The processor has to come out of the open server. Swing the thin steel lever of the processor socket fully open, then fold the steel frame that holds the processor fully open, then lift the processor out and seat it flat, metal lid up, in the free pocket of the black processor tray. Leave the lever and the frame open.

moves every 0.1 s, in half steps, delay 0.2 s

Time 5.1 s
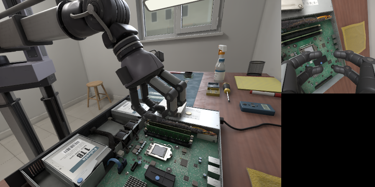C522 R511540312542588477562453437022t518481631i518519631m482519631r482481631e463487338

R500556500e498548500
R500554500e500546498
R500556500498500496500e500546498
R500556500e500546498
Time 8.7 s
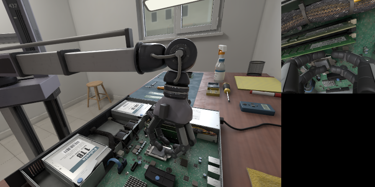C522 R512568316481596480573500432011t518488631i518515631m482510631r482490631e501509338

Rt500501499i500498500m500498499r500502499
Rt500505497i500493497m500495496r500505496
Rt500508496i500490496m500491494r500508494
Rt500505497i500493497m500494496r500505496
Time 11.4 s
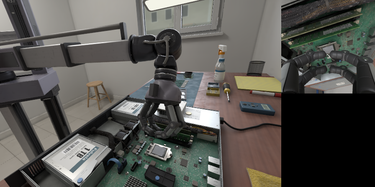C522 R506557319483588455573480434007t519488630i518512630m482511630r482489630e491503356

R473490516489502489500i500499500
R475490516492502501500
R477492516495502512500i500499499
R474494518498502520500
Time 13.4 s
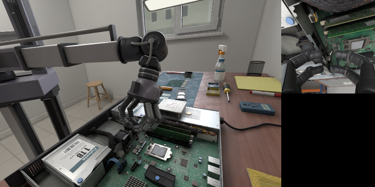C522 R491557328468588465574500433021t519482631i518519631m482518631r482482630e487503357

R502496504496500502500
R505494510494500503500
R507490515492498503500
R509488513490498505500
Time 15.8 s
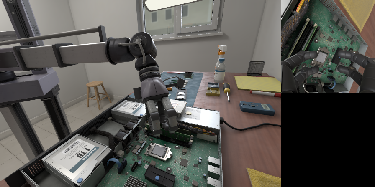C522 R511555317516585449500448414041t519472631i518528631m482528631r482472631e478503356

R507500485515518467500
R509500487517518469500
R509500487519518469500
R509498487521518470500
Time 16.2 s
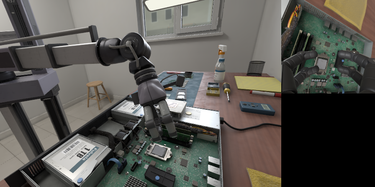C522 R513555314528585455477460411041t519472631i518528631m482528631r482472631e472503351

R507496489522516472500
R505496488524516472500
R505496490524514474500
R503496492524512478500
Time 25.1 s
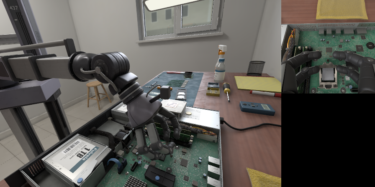C522 R514559312556577469452500412021t519480628i518517628m482525631r482473630e456511342

Rt500492502i500510502m500501499r500500499
R500500500500500500500t500489503i500514503m500505500r500496500
Ri500512502m500506500r500495500
Rt500495501r500495501
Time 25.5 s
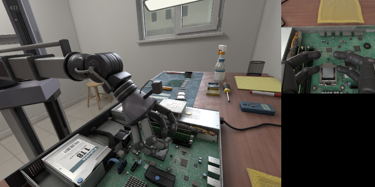C522 R513557312558575468452500412031t519475630i518522629m482526630r482473630e455511343

R502500498
R513500493m500501500r500499500
R523502488t500501499i500497500m500497500r500503500
R523512488505500508500t500507500i500491500m500491500r500509500
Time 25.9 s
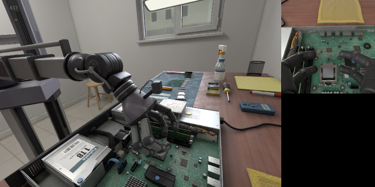C522 R513557312558575468452500412047t519468631i518531631m482531630r482468631e455511343

R517522489509500515500t500511500i500488500m500488500r500512500
R508522495509500517500t500512500i500490500m500489500r500511500
R500516500507500513500t500501499i500499499m500499499r500502499
R494504505502500504500t500501498i500496498m500497498r500504498
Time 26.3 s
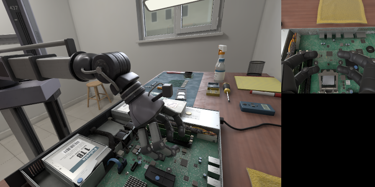C522 R517560310553580471452500412031t519476631i518523631m482523631r482477631e463511339

R490494505498500496500t500499500i500498500m500498500r500502500
R487486507495500490500t500502501
R485478507493500485500i500501501m500501501r500499501
R481474510491500483500t500502499i500497499m500497499r500503499
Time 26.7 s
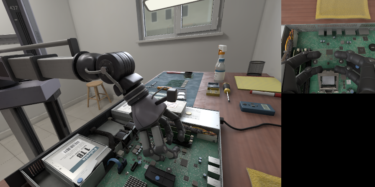C522 R516560311552580471452500412024t519478630i518519630m482519630r482481630e460511340

R477472512489500483500t500504498i500493497m500494497r500507497
R473474516491500485500t500506497i500491496m500491496r500509496
R470478518493500487500i500493497r500508497
R468484517495500492500t500499502i500505503m500504503r500496503
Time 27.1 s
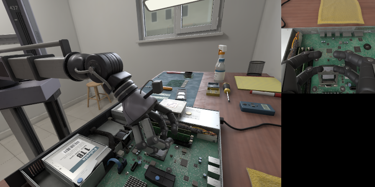C522 R512555313561572466452500412017t519482629i518515629m482516629r482485629e451511345

R466488517497500494500
R466494519r500493503
R466500519500500500500i500503501
R470506518502500504500m500501500
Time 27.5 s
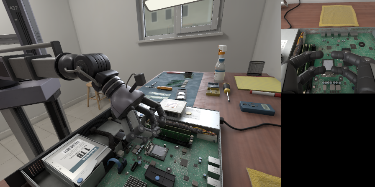C522 R506552316565567464452500412018t519482630i518516630m482516630r482484630e442511350

R475508514503500506500
R483508509
R490506505
R496504502500500502500
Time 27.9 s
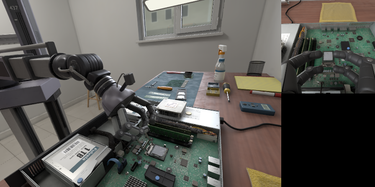C522 R500553320563569465452500412021t519482631i518518631m482518631r482482631e438511352

hold
hold
R510498495500500498500t500498500i500503500m500503500r500497500
R523498488t500494500i500506500m500507500r500493500
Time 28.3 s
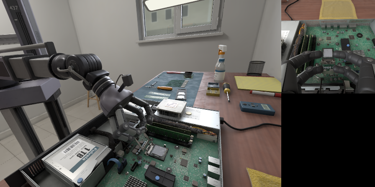C522 R499554320563570465452500412021t519482631i518518631m482518631r482482631e438511352

R538504479502500502500
R546512474503500508500m500504500r500496500
R544524474509500515500t500499500r500499500
R538532479510500521500
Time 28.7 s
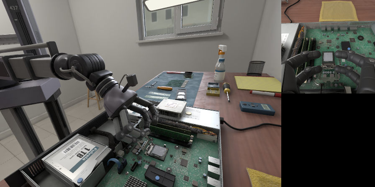C522 R504554317562570466452500412031t519476631i518523631m482524631r482476631e445511348

R525528486510500519500
R513520493507500513500
R502510498505500506500
hold
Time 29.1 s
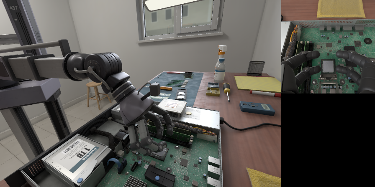C522 R511560313553579471452500412032t519476631i518524631m482524631r482476631e456511342

R500500500
hold
R502500500500500502500
R502504500502500504500
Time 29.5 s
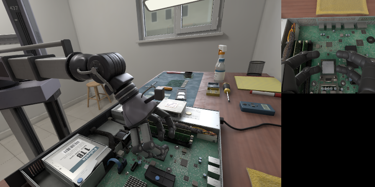C522 R511561313552581472452500412032t519476631i518524631m482524631r482476631e457511342

R500510500503500508500
R500516498507500513500
R500516498507500513500
R502516498507500513500
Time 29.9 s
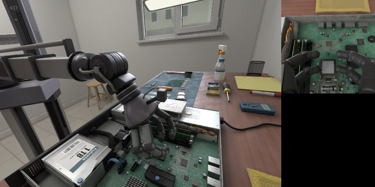C522 R511563313547584474452500412032t519476631i518524631m482524631r482476631e459511340

R500514500507500513500
R502510500505500508500
R500506500503500506500
hold
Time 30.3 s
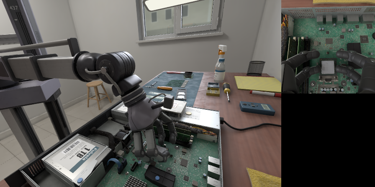C522 R511566313541589478452500412032t519476631i518524631m482524631r482476631e464511338

hold
hold
Rt500506500i500494500m500495501r500505501
Ri500490500m500490501r500510501
Ri500495500
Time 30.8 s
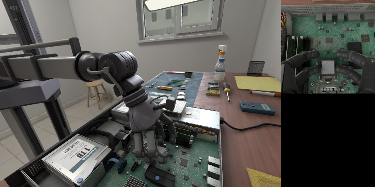C522 R511566313539589479452500412030t519477631i518523631m482523630r482477630e464511338

Rt500503500i500495500m500501500r500499500
Ri500496500m500500499r500500499
Rt500502500
Rt500503500i500498500
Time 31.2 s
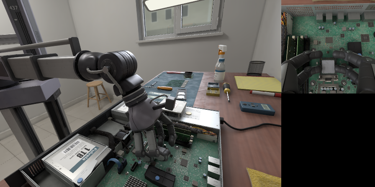C522 R511566313539590479452500412017t519483631i518516631m482522630r482478630e465511338

Rt500503500m500500501r500500501
Rt500500499i500497499m500498500r500502500
Rt500501498i500493497m500494498r500506498
Rt500503496i500490494m500490496r500510496
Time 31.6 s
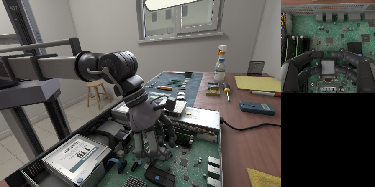C522 R511566313539590479452500412012t519485631i518513631m482522630r482478630e465511338

Rm500489496r500511496
Ri500495497
Rt500501500
Ri500500501
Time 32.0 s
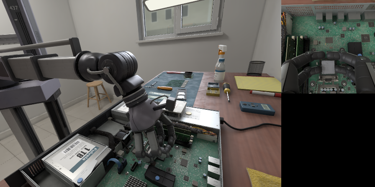C522 R511566313539590479452500412000t519488627i518504625m482522630r482478630e464511338

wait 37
R500496500
R500484500e500484502
R500466500e498468502
R500450500e496456502
R500440500e494452503
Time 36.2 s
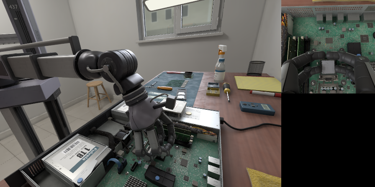C522 R511563313539590479452500412000t519488628i518504626m482522630r482478630e464508338

R500438498e494452503
R500442500e496452502
R500446500e500454500
R500454500e506454499
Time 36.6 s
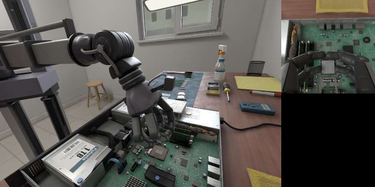C522 R511552313541589478452500412000t519488628i518504626m482522630r482478631e463498338

R500468500e506466497
hold
hold
hold
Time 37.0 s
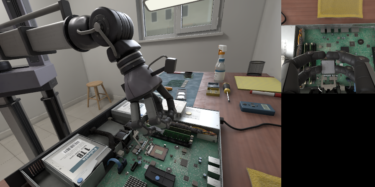C522 R511546313539589479452500412000t519488628i518504626m482522630r482478631e464491338

hold
hold
R503498510496500498500
R506494525494500496500
R512488549489500493500
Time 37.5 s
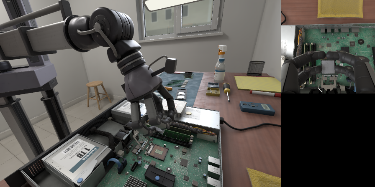C522 R511546313539589478452500412000t519488628i518504626m482522630r482478631e464491339

R518484572485498491500
R522480592483496490500
R524478598485496489500
R525478607485496487500
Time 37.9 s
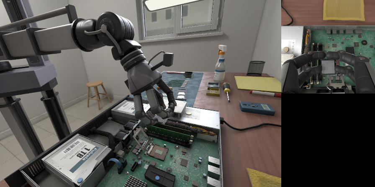C522 R514543324544585471453495412000t519488628i518504626m482522630r482478631e464491354

R525478607487494489500
R527482605491494489500
R527484605495492490500
R527490605497492492500
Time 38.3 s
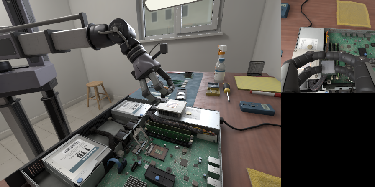C522 R519539345552578464455489411000t519488628i518504626m482522630r482478631e463491376

R527494607499492494500
R527496605500492496500
R527498603504492496500
R527500605504490496500
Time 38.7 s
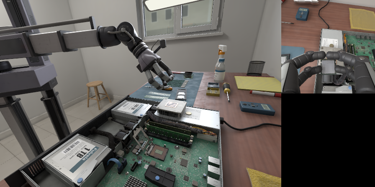C522 R525537367557574466459490409000t519488628i518504626m482522630r482478631e465491394

R527502603504490496500
R527502605504490498500
R527500607506492499500
R527498605506492499500
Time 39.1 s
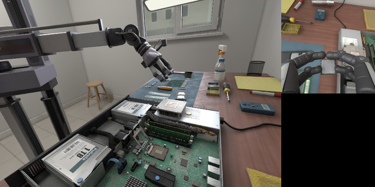C522 R531537391561574472465493406000t519488628i518504626m482522630r482478631e469491410

R527500605506492499500
R525502601504492498500
R526502597504492498500
R521500584504492498500
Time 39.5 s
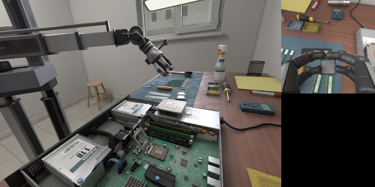C522 R536536410563574477470497405000t519488628i518504626m482522630r482478631e473491425

R518500568504494498500
R512500545
R508500527
R503500512
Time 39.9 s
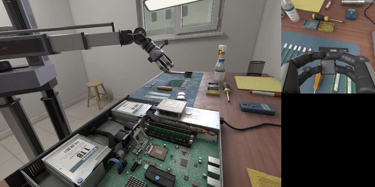C522 R541536427565574482474499403000t519488628i518504626m482522630r482478631e476491436

hold
hold
R500500498500498500500
hold
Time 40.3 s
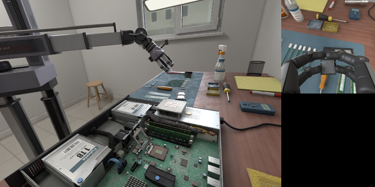C522 R541536429565574482474499403000t519488628i518504626m482522630r482478631e477491437

hold
hold
hold
R500506500
R500516500e498518500
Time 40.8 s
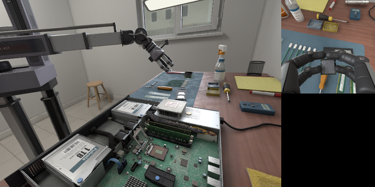C522 R541536429565574483475499403000t519488628i518504626m482522630r482478631e477491436

R500534500e500532500
R500548500e502542500
R500560500e504550498
R500560500e504548498
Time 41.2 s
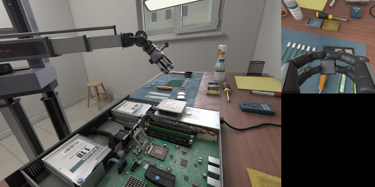C522 R541542429565574483475499403000t519488628i518504626m482522630r482478631e477496436

R500556500e502546498
R498554502500500496500e500546500
R500550502e498546500
R500540500e494546501
